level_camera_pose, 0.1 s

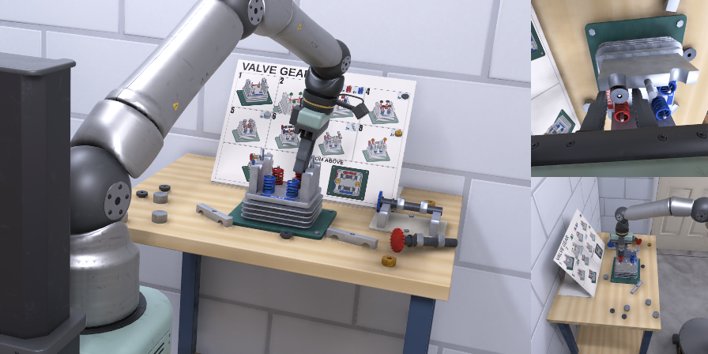R 107 434 1512, -16 99 5, -28 0 -96, 32. Camera 545, 2 29 96, 100 -8 0
R527608628484599505472500404032

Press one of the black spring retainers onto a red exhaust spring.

R527606628495600502472500404032
